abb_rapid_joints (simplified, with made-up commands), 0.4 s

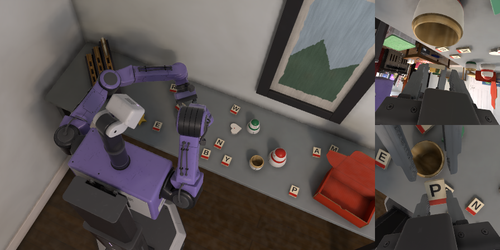R joints 156 -9 10 127 51 -20 -69, 436 -131 107, 21 20 -96, 71 -71 0, 35. L joints 94 5 64 56 11 -92 104, 482 -88 126, -56 -56 -60, 71 -71 0, 52. Torso joints 676. Base. Camera -309 -397 1595, 44 18 -88, 41 -91 2
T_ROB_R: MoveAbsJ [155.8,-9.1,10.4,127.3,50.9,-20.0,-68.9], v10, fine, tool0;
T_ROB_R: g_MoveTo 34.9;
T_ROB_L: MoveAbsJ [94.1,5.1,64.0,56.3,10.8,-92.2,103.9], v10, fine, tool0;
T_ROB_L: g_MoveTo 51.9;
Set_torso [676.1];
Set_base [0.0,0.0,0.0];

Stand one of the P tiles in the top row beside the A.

T_ROB_R: g_MoveTo 25.0;
T_ROB_L: MoveAbsJ [93.4,4.6,63.6,58.4,9.4,-88.7,102.0], v40, fine, tool0;
